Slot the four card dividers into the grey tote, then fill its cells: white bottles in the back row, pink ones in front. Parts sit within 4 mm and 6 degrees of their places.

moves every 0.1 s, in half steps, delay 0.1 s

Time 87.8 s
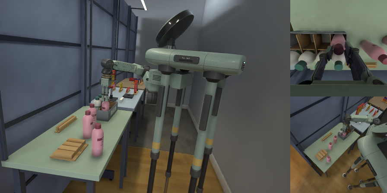C515 R438588550500600500490500401040e508541604

R498452488
R493446456
R489450421
R484464397e432446459
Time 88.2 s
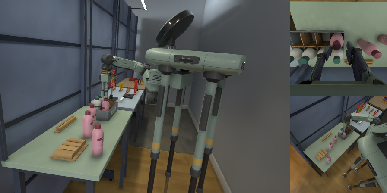C515 R437579546500600500490500401046e506537602

R483476387e414466456
R485488386e403490456
R483494383e401492449
R483496387e401500442
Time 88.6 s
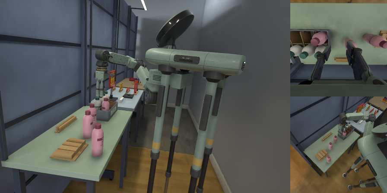C515 R434573524500600500490500401046e488529594

R483496383e402498433
R484500385e404506428
R484504385e408508421
R484516389e420508420
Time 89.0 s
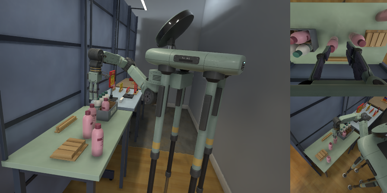C515 R430572501500600501490501401046e469529580

R486526403
R492534435
R494536470
R497528492
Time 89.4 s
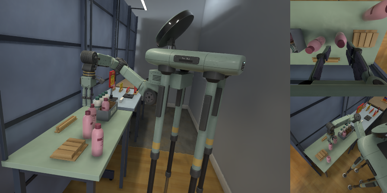C515 R428577481500600501489501401046e455529566

hold
hold
hold
R498516501
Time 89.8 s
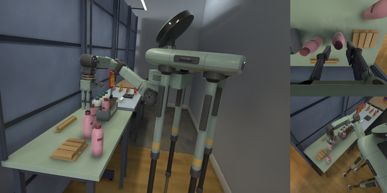C515 R427580480500600500490500401046e454531565

R498530501
R500538500
R500536500500500500477
R500526500
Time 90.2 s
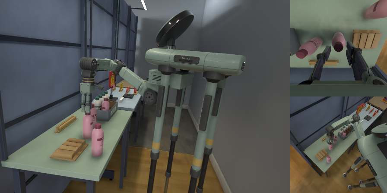C515 R427585480500600500490500401046e453533566

R500514500
hold
R500502500
hold
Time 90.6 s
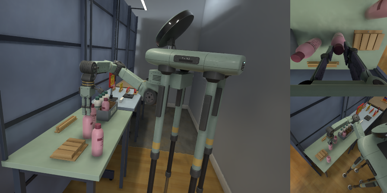C515 R427589480500600500489500401028e453535566

hold
R500500500500500500495
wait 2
R499478498
R500452500
R500418500
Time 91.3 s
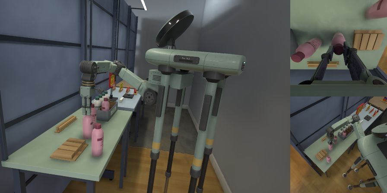C515 R427588480500600500489500401028e453534566

R502398506
R507390519
R514394533
R522408556
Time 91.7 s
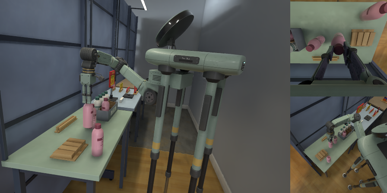C515 R428569481500600500490500401028e456527565

R528424573
R532446588e556496561
R535460598e560506568
R535472604e563516569
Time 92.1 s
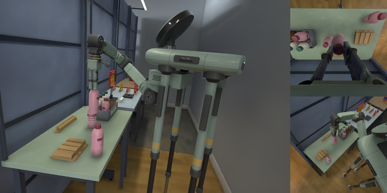C515 R433553495499600500490500401028e466524574

R532476606
R526478608
R520478610e573514555
R512480610e593494547
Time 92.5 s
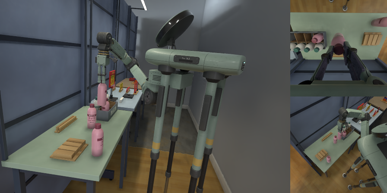C515 R440548517499600500490499401028e478528587

R506478612e605478537
R499478611e596476525
R495478610e586476514
R493478611e577476506
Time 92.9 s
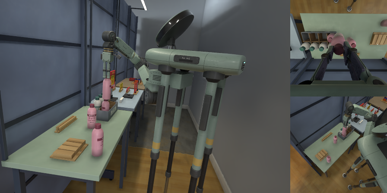C515 R441544539500600499490499401028e498526595

R492482609e565480502
R492514590e545506512
R492554571e529532521
R495584540e520548527
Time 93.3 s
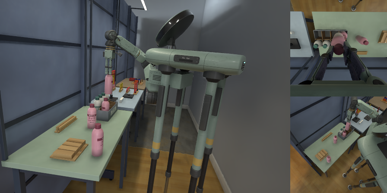C515 R440542561500600500489500401028e511524597

R498592518e516550526
R501576502
R499552498
R499526498
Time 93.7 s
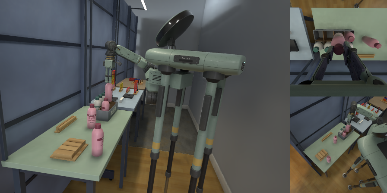C515 R439559566500600500490500401028e514533602

hold
R500498500
hold
hold
R502504499
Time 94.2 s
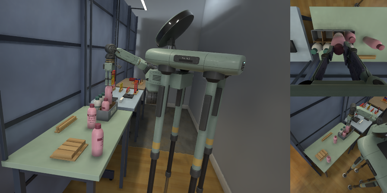C515 R439563566500600500490500401028e515535603

R502516499
R502536499
R500554500
R500572500e514524510
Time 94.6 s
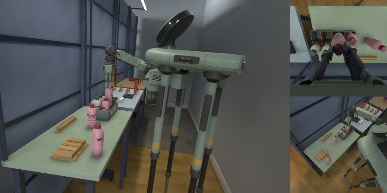C515 R439568566500600500489500401028e515537604

R500578500e524502502
R502574499e522500501
R503556501
R500538500
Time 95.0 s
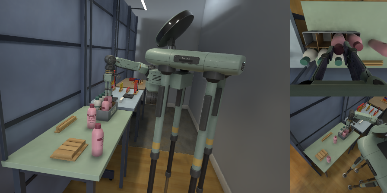C515 R439583566500600500490500401028e519540605

R500524500
hold
hold
R500502500500500500518
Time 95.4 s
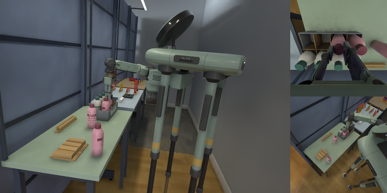C515 R439588566500600500489500401028e519543606

R500500500
R500494500
R500484500
R499468498
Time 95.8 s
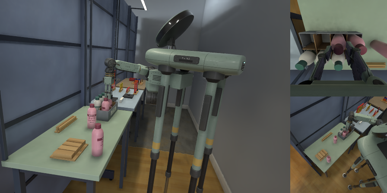C515 R439587566500600500489500401045e519542606

R499452490
R488446462
R479448429
R470462405e430450472
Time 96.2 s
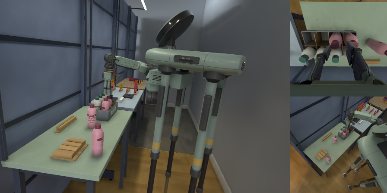C515 R438578561499600500489500401046e517538604

R468474394e426452467
R467486391e418464466
R468494394e406494470
R467500391e400500464
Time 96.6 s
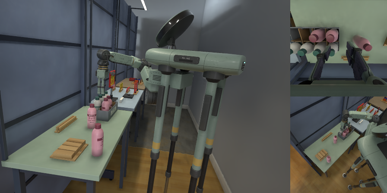C515 R431573539500600501489501401046e502529598

R468506394e401510461
R469514396e402516457
R474526410e417516460
R483536442
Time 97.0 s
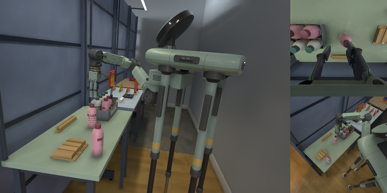C515 R425575518500600501489501401046e481530590

R493536475
R498524494
R500510500
hold
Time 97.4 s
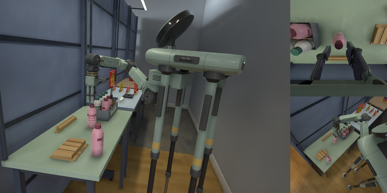C515 R423581512500600500489500401046e474532586

R500500500
R498502501
R499514498
R499528498
R500538500
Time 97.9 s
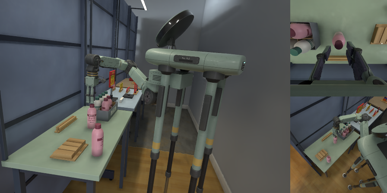C515 R423582512500600500489500401046e473533587

R500538500500500500477
R500526500
R500514500
hold
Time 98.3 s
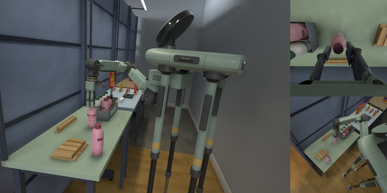C515 R423589512500600500490500401042e473536587

hold
R500500500
hold
R500500500500500500494
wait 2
R500476500
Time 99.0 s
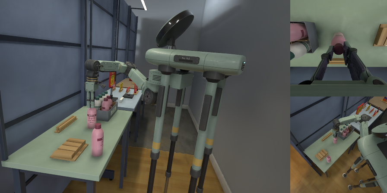C515 R423589512500600500490500401028e473536588

R500448500
R500416500
R502396499
R501386502
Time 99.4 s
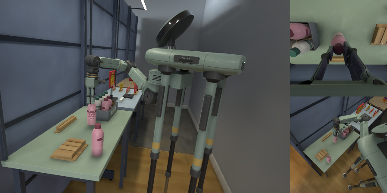C515 R423580512500600500489500401028e473533586

R501384508e514450480
R506390528e526456489
R514400550
R520422574
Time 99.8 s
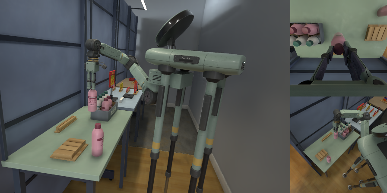C515 R424557515500600500490500401028e477523583

R522438592
R524460602
R526472608e563510539
R527482611e577502536
